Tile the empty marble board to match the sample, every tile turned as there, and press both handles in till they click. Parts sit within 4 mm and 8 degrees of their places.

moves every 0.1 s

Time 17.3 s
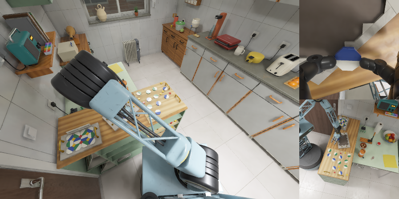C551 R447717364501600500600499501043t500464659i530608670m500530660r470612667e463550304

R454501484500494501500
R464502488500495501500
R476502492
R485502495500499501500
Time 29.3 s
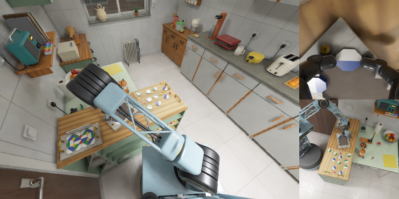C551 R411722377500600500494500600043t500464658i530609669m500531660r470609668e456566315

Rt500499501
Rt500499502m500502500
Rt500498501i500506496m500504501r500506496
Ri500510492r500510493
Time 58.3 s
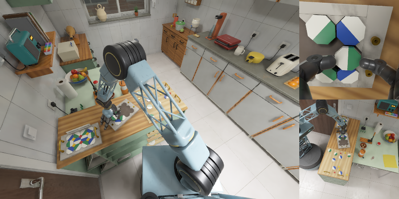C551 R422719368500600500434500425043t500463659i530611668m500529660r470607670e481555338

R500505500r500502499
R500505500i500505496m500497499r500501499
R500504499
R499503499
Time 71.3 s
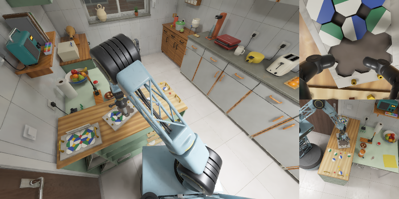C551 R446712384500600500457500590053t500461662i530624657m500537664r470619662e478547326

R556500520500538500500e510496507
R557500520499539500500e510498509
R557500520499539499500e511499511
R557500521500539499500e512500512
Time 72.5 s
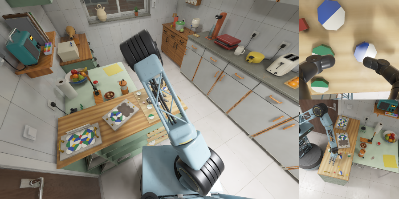C551 R518717410500600499596501528053t500461662i530624657m500537664r470619662e494553347

R523510508501516500500e502513513
R515507505501510500500e501508507
R507503502
R502501501500501499500
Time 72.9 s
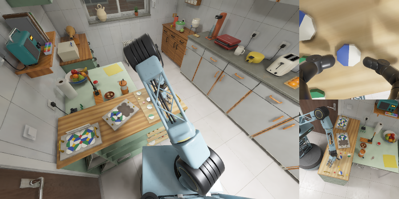C551 R526720413499600500599501510053t500461662i530624657m500537664r470619662e496557351

hold
hold
hold
hold
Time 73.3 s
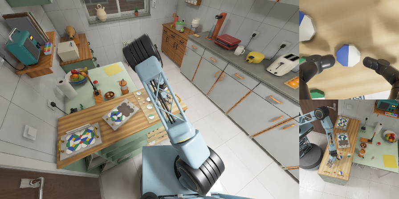C551 R526720413500600500599500510053t500461662i530624657m500537664r470619662e495558351

R500503500
R501507500
R501508500
R500506500
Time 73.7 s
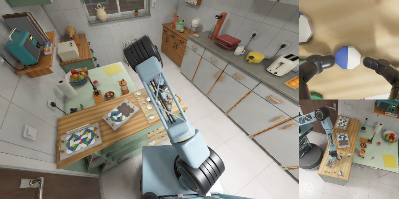C551 R526722413500600500599500510053t500461662i530624657m500537664r470619662e495559352

R499504500
R500502500
hold
Rt500502497m500498497
Rt500506496m500495496
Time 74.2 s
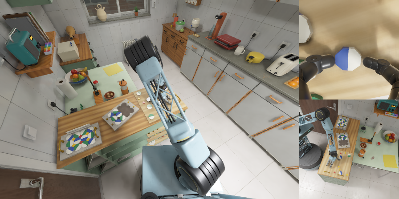C551 R526723413500600500599500510052t500461661i530624657m500537664r470619662e495560353

hold
Rt500503498m500496498
Rm500496499
Rm500495500
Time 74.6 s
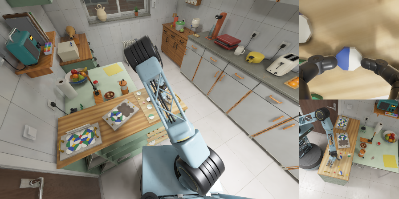C551 R526723413500600500599500510043t500466658i530624657m500532660r470619662e495560353

Rt500497502m500499500
Rt500500502i500497503m500497499r500504497
Rt500500501i500494505r500501499
Rt500502499i500493506m500497499r500499501
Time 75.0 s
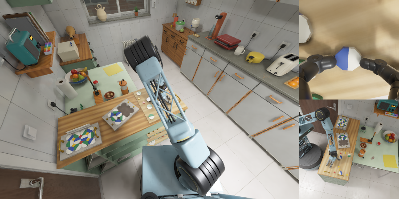C551 R526723413500600500599500510043t500464659i530621660m500530660r470620661e495560353

Ri500492506r500497503
Ri500492506r500495504
Ri500492506r500497502
R500499500i500494504m500497499r500497502
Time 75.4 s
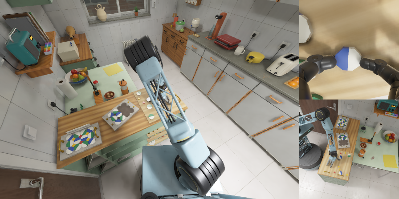C551 R526723413500600500599500510043t500464659i530612667m500530660r470616665e495560353

R500496500i500495503m500496499r500497502
R499492500i500496502r500495504
R494487498i500497502r500494504
R487484495
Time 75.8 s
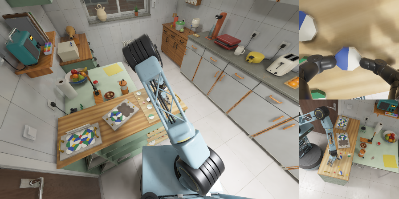C551 R524719412500600500599500510043t500464659i530607670m500530660r470610668e494558351

R475488491t500502498i500498501r500499500
R464494487r500498501
R455497485500501500500r500497502
R449499483e470500474
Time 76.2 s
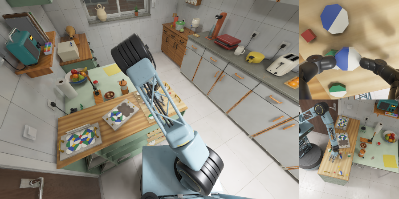C551 R508716407500600500600500509043t500464658i530605671m500530660r470607670e487554342

R446500482e468502473
R446500481500501500500e470502473
R446500481e473502472
R446500481e474504472
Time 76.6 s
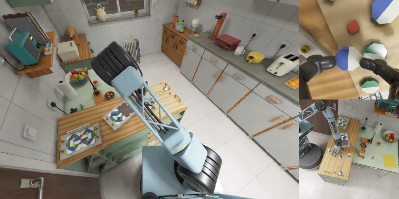C551 R484717398500600500600500508043t500464658i530605671m500530660r470606671e473555330

R446500482e475505472
R449500482500501501500e476506474
R457503484e480507479
R466504488e485507485
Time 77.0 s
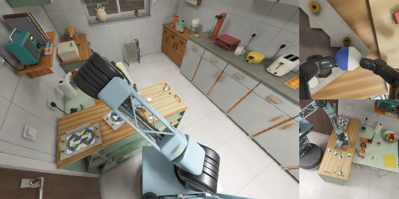C551 R464718391500600500600500507043t500464658i530605671m500530660r470606671e463558319

R477505492e491506491
R486504495e495504495
R494502498e498502499
Re500500501
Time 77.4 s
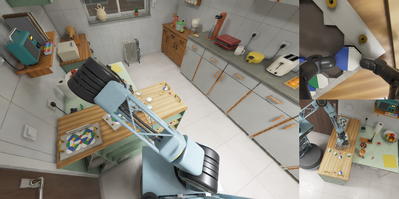C551 R458719389500600500600500507043t500464658i530605671m500530660r470606671e460560315

hold
hold
R500501500500501500500
R499502500
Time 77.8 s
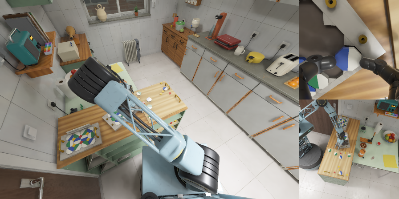C551 R458719389500600500600500506043t500464658i530605671m500530660r470606671e460560316

R499502500t500502500i500501500m500496498r500501499
R500502500i500502499
R501503499i500502499r500502498
R501503499i500502499r500502498
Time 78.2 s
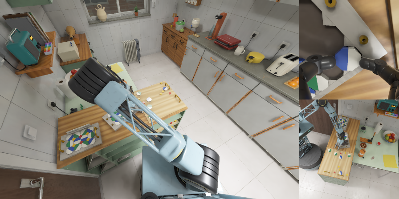C551 R458721389500600500600500506043t500463658i530607670m500530660r470607670e459561316

R501503500i500502499m500497499r500502499
R501503500i500502499r500502499
R501502500
R501501500t500501499m500498499
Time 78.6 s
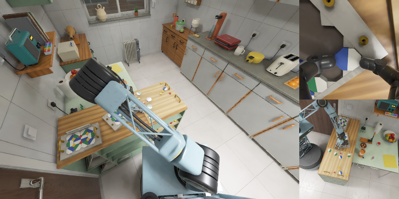C551 R458722389500600500600500506043t500463658i530609669m500530660r470609669e459562317

Rt500501500m500499500
Rt500500501i500499500m500501500
hold
Rt500499501m500502500
Rt500498502i500503498m500503500r500502498
Rm500503500
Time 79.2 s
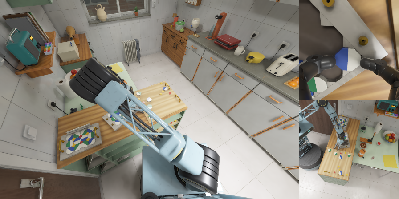C551 R458722389500600500600500506045t500463660i530609669m500531660r470609668e459562317

hold
Ri500504498m500502501r500504498
Ri500508495m500502501r500507495
Rt500501499i500510493r500509494
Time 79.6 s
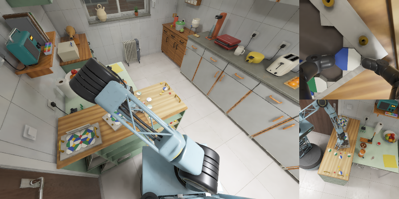C551 R458722389500600500600500506049t500461661i530616664m500534660r470615664e459562317

Rt500501498i500508494r500508494
Rt500501498m500502501
R501499500
R501494500
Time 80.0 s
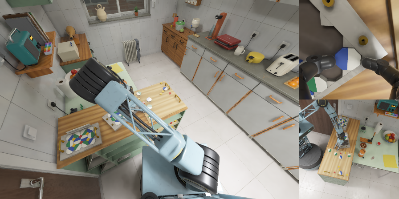C551 R459721389500600500600500506049t500463659i530622659m500535661r470621660e459562317

R501489500t500499502m500504503
R506484502i500501499m500502503r500502498
R514482504
R526483507500501500500i500502498r500503498
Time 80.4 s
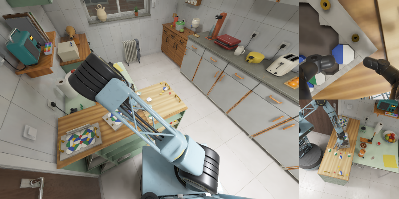C551 R463715390500600500600500506053t500461661i530622660m500537664r470623658e462557316

R536486510t500499501i500503497
R545493512499502500500
R551499514
R553507514500502499500i500504496e520501527
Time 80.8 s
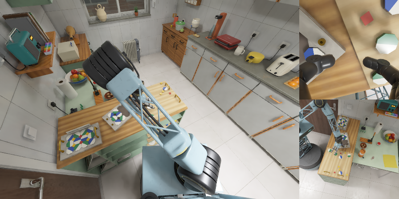C551 R480712395499600500600501504053t500461662i530622660m500537664r470625657e471552324

R551512514500503499500e518505529
R544515512e517508528
R535515510500501500500e514508524
R524511506
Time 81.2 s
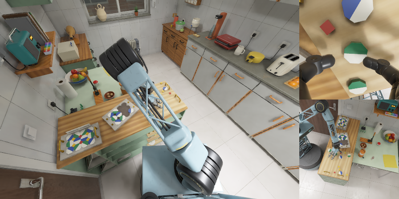C551 R500719401500600500600500501053t500461662i530622659m500537664r470625657e479555335

R514506503
R507503501500501500500
hold
hold
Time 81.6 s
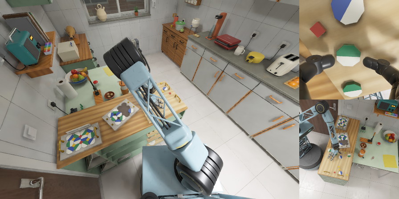C551 R503720401500600500600500500053t500461662i530622659m500537664r470625657e481556339

hold
hold
R501503501
R501506501
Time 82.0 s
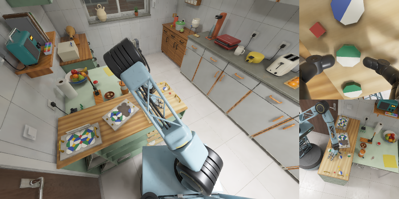C551 R503721402500600500600500500053t500461662i530622659m500537664r470625657e481556339

R501508500
R500507500
R500504500
R500502500
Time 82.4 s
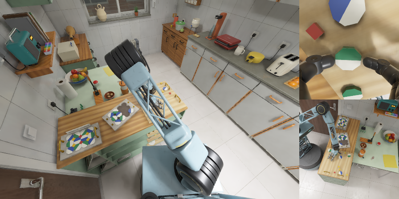C551 R503723401500600499600500500053t500461662i530622659m500537664r470625657e481558341

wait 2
Rt500502497i500503497m500498497
Rt500505496m500495496
hold
Ri500503497m500496498
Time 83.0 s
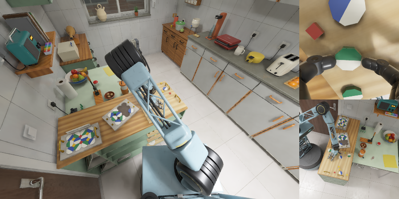C551 R503723401500600500600500500047t500463659i530622660m500534661r470625657e481558341

Rm500496499
Rt500501500m500495500
Rt500497502m500499500
Rt500500501i500502498m500497499r500498502
Ri500499500r500495504
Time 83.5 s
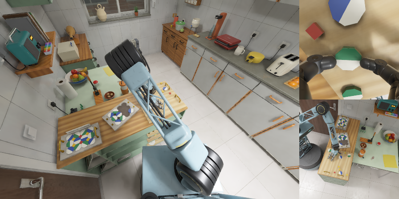C551 R503723401500600500600500500043t500464659i530621661m500530660r470624657e481558341

Rt500502499i500498502m500497499r500494505
Ri500498501r500494505
Rr500493506
Ri500500499r500493505
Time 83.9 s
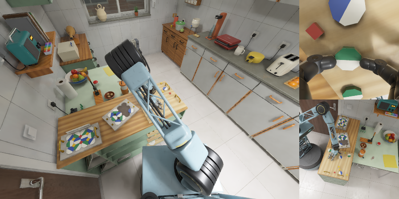C551 R503723401500600500600500500043t500464659i530614666m500530660r470618663e481558341

R500499500i500502499m500497499r500496503
R500496500i500503498
R499492500i500503498m500496499r500497502
R495487497
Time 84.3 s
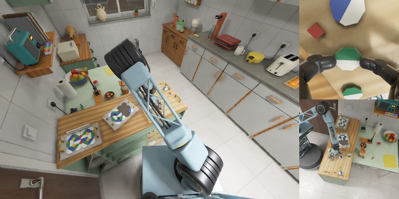C551 R503722402500600500600500500043t500464659i530615666m500530660r470613666e481557340

R488484494
R476488490i500499501r500497502
R466493486500499500500
R457498482500498499500
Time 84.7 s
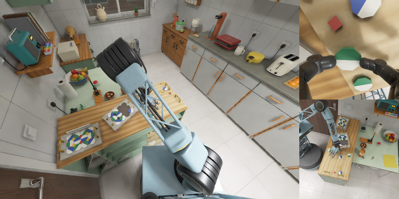C551 R495717398500600500600500500043t500464659i530614666m500530660r470610669e477554332

R452499480500498500500e474503471
R449500479500498500500
R449500479500498500500
R449500479500498500500
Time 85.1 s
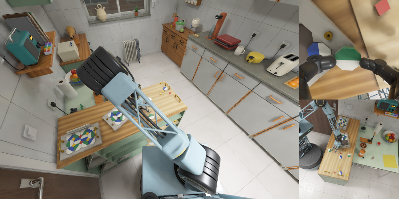C551 R472716389500600500600500504043t500464659i530614666m500530660r470609669e466555319

R451500479500498501500
R458501482
R468503487500499500500
R479504491500499500500
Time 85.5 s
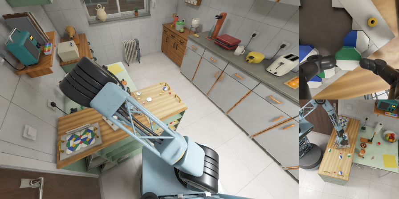C551 R453717381500600500600500506043t500464659i530614666m500530660r470609669e459557309

R486503494
R494501497
hold
hold
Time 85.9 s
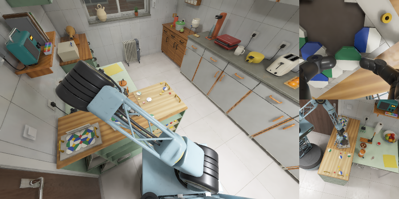C551 R450718379500600500600500506043t500464659i530614666m500530660r470609669e457558307

R500500500
R500501500
R500502500i500501499m500497499
R500503500r500500499
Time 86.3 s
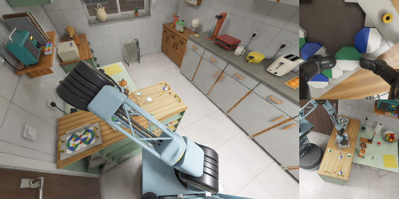C551 R450719379500600500600500506043t500464659i530614666m500530660r470609669e457559308

R500504500i500502498r500501499e497504500
R501505500i500499500r500501499e496505500
R501505500i500498501
R501505500i500496503
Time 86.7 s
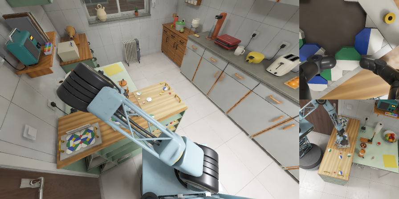C551 R450721379500600500600500506043t500464659i530613666m500530660r470609669e456560308

hold
R500501499t500501499i500498501m500498499
Ri500501499m500499500
Rt500500501m500501500
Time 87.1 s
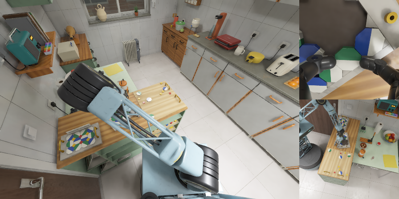C551 R450722379500600500600500506043t500463658i530610668m500530660r470609669e456561309

hold
Rt500499502m500502500
Ri500505496m500505501r500506496
hold
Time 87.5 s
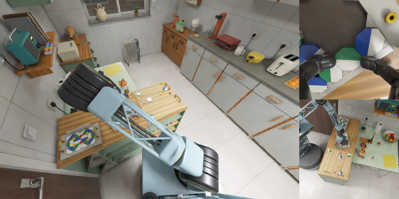C551 R450722379500600500600500506046t500463660i530613666m500532660r470610668e456561308

Rt500499501
hold
hold
R501495500
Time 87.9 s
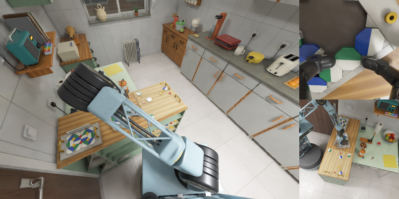C551 R450722379500600500600500506049t500462661i530617663m500534661r470615665e456561308

R502489501t500498502m500503503
R506483504500502500500t500499500i500503498r500504497
R512481510500504500500t500499500i500505496r500507495
R521483519500508500500t500500499i500506495r500508494
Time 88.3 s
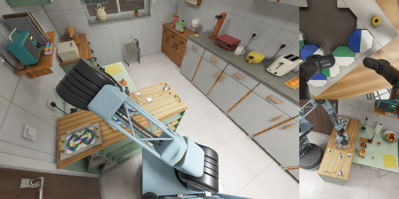C551 R453714382500600500600500502053t500461661i530620661m500537663r470620661e458557308

R530487527500512500500i500505496r500506495
R538493533499515500500t500500501r500503497
R544498538499517500500t500500501
R547500540500517500500t500500501r500503497e510511531
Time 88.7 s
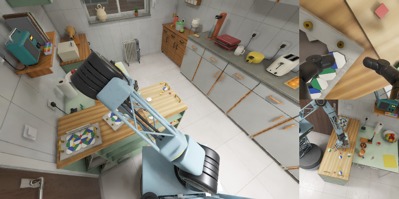C551 R470712397500600500598500478053t500461662i530624657m500537663r470621660e463557317

R547500540500517500500t500500499r500505496e510513531
R545499539500518500500t500500499e511513531
R547500540500518500500i500501500r500503497
R546500540501517500500
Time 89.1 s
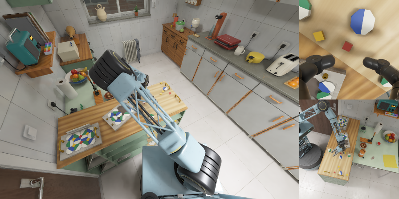C551 R488712412500600499590500456053t500461661i530625657m500537663r470625657e468563331

R547500540501517500500
R545500539500517500500
R546500540500518500500e516520531
R546500540501518500500e517522531
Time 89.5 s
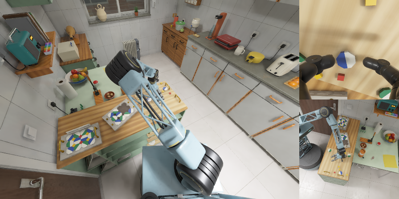C551 R510712432500600499573500431053t500461661i530624658m500537663r470625657e476570346

R546500539501517500500
R546500539501517500500
R547501539501518500500
R546507539501518500500
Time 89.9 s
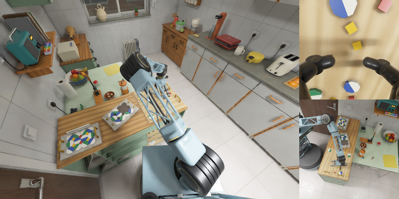C551 R530712449500600500552500414053t500461661i530624658m500537663r470625657e486580360

R544513538500516500500e527534532
R537516532500514500500
R529515525501511500500
R520510517502507500500
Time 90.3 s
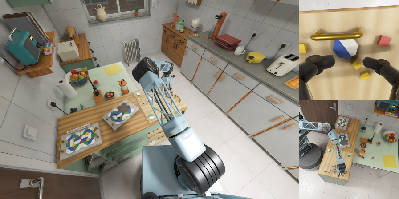C551 R544718461500600499535499406053t500461661i530624658m500537663r470625657e497593372

R512506510501505500500
R505503505
hold
R500500500
